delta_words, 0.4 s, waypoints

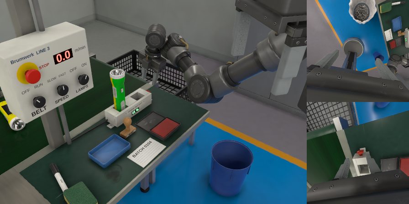R -18 627 1030, -13 99 11, 75 17 -63, 48. L 156 203 375, 0 100 0, -23 0 97, 110. Camera 731, 0 59 81, 100 0 0

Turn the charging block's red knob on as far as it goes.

R right 1 up 6 near 2 tipaway 2 tipleft 2 L right 0
